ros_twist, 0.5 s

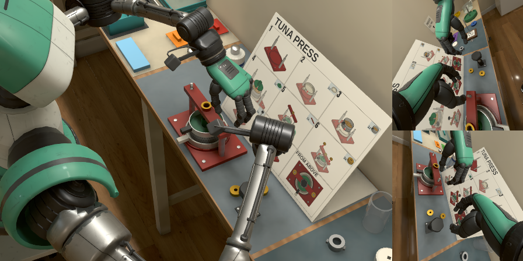R 465 -214 171, 0 -1 -100, 64 76 -1, 34, tips 15 22 124, 23 71 126, 6 71 125, -10 40 66, -21 39 60. L 470 -63 169, 1 0 -100, -42 91 -1, 42, tips 15 -18 124, 24 -75 126, 6 -75 126, -10 -40 66, -21 -39 60. Base. Camera 20 -785 1041, 31 60 -74, 89 -46 -1

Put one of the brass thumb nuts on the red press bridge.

right_twist: {linear: {x: 0.000, y: -0.001, z: 0.000}, angular: {x: 0.00, y: 0.00, z: 0.00}}
right_gripper: {position: 0.034}
right_thumb: {thumb_x: 0.000, thumb_y: 0.000, thumb_z: 0.000}
right_index: {index_x: 0.000, index_y: 0.000, index_z: 0.000}
right_middle: {middle_x: 0.000, middle_y: 0.000, middle_z: 0.000}
right_ring: {ring_x: 0.000, ring_y: 0.000, ring_z: 0.000}
right_little: {little_x: 0.000, little_y: 0.000, little_z: 0.000}
left_twist: {linear: {x: 0.000, y: -0.001, z: 0.000}, angular: {x: 0.00, y: 0.00, z: 0.00}}
left_gripper: {position: 0.042}
left_thumb: {thumb_x: 0.000, thumb_y: 0.000, thumb_z: 0.000}
left_index: {index_x: 0.000, index_y: 0.000, index_z: 0.000}
left_middle: {middle_x: 0.000, middle_y: 0.000, middle_z: 0.000}
left_ring: {ring_x: 0.000, ring_y: 0.000, ring_z: 0.000}
left_little: {little_x: 0.000, little_y: 0.000, little_z: 0.000}
cmd_vel: {linear: {x: 0.002, y: -0.200}, angular: {z: -0.003}}
